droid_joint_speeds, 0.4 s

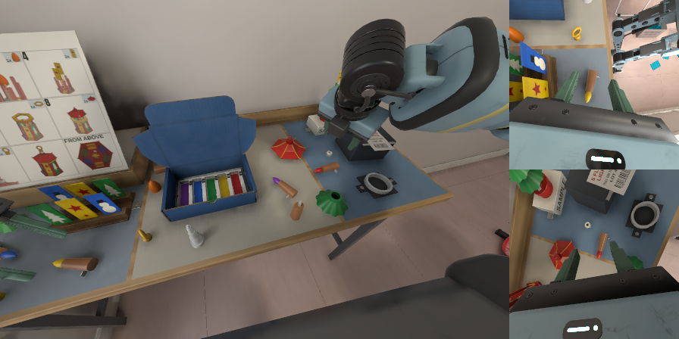R joints 129 50 -79 119 -108 112 121, 517 -284 137, 34 -34 -88, -83 -54 -12, 56. L joints 54 71 -4 119 -64 98 -61, 379 326 84, -13 -56 -82, -98 21 0, 56. Torso joints 295. Base. Camera 225 -15 393, 66 -12 -74, -19 -98 0

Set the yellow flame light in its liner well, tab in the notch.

[0.20, -0.28, -0.67, -0.51, 0.29, -0.06, 0.72, 0.49, -0.02, 0.00, 0.01, 0.00, -0.01, -0.01, -0.01, 0.49, 0.004, 0.000, 0.000, 0.000]
